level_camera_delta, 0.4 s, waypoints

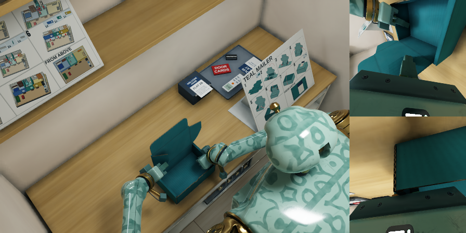R 55 1341 697, -34 86 39, -74 1 -67, 9. L -98 1231 608, 46 52 72, -65 75 -12, 0. Base. Camera 1365, -4 83 56, 100 5 0

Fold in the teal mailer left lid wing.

R500505503504500500491 L489500523500500500500 B500500500
